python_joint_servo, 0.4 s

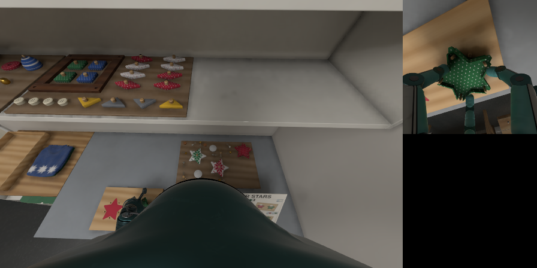R joints -85 -3 97 -31 -69 -126, 162 323 59, 0 0 -100, -81 -59 0, 77, tips 0 -54 152, 38 22 152, -37 22 152. Torso joints 814. Base. Camera 101 0 897, 56 0 -83, 1 -100 0
arm.servo_j([-1.480, -0.045, 1.693, -0.543, -1.201, -2.205])
arm.gripper.move(0.077)
arm.move_thumb(0.000, -0.054, 0.152)
arm.move_index(0.038, 0.022, 0.152)
arm.move_middle(-0.037, 0.022, 0.152)
torso.move(0.814)
base.move(0.000, 0.000, 0.000)

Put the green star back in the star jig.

arm.servo_j([-1.478, -0.043, 1.627, -0.557, -1.144, -2.169])
arm.gripper.move(0.062)
arm.move_thumb(0.000, -0.040, 0.151)
arm.move_index(0.037, 0.013, 0.151)
arm.move_middle(-0.036, 0.013, 0.151)
